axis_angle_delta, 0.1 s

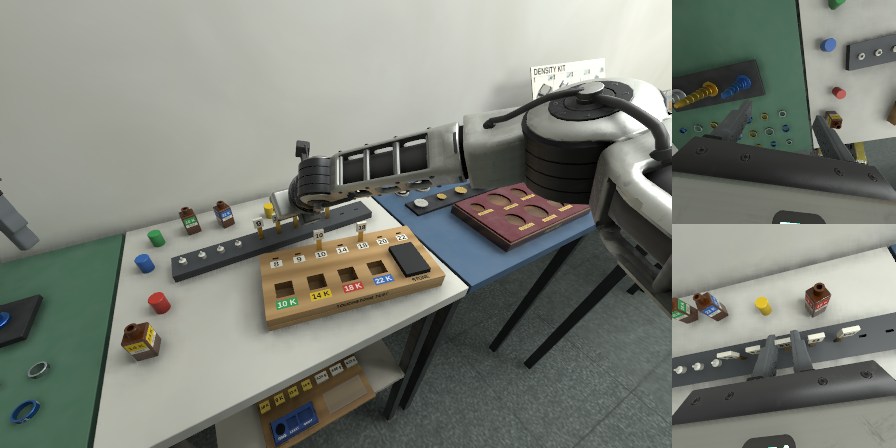R 609 70 889, 64 30 -71, 43 -90 0, 19. L 403 438 1002, 0 0 -100, 0 -100 0, 85. Base. Camera 126 -3 1239, 78 -3 -63, -4 -100 0

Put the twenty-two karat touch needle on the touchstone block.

right position: -0.1 -0.5 2.8; rotation: 0.00 0.00 -1.00 0.5; gripper: 1.5
left position: 0.0 0.0 0.0
base: 0.0 0.0 0.0
